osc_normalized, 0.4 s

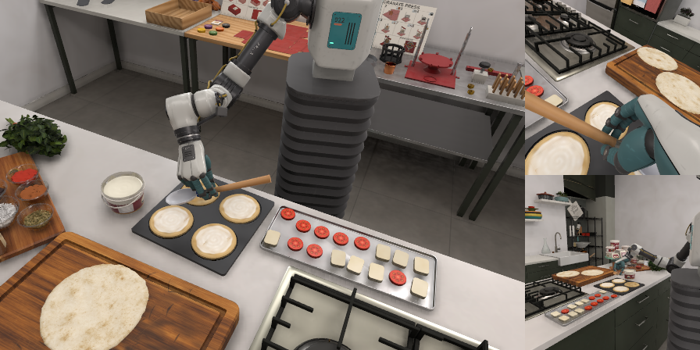R 531 -324 106, -3 37 -93, 100 7 0, 11, tips 14 32 124, 25 58 125, 6 59 126, -10 43 56, -22 42 51. Base. Camera 1224 -161 758, -77 -4 -64, -10 99 6

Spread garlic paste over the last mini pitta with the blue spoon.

[0.012, -0.412, 0.224, -0.005, -0.002, -0.212, 1.00, 0.000, 0.000, 0.000, 0.000, 0.000, 0.000, 0.000, 0.000, 0.000, 0.000, 0.000, 0.000, 0.000, 0.000, 0.000, 0.000, 0.000, 0.000]
